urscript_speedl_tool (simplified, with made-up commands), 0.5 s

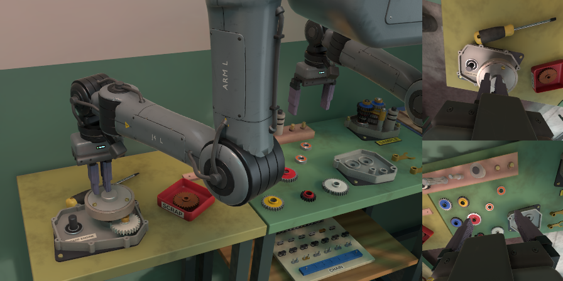R 293 526 1129, 0 100 0, 91 0 41, 94. L -200 578 799, 0 100 0, 89 0 46, 14. Base. Camera 682, 3 50 87, 100 -5 0

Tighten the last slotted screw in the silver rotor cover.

right: speedl(in_tool([0.000, 0.000, 0.000, 0.00, 0.00, 0.00]), a=5)
right: rq_move(0)
left: speedl(in_tool([0.031, 0.027, 0.000, 0.01, 0.00, -2.01]), a=5)
left: rq_move(218)
set_base([0.000, 0.000, 0.000])
